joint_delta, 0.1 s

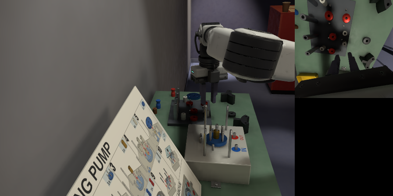R joints -30 104 90 115 77 84 -18, 629 -206 937, -1 1 -100, -91 -41 1, 26. Torso joints 623. Base. Camera 645 715 1348, 19 -90 -40, -98 -18 -5

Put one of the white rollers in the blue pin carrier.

R535487526483520480458500 B500500500
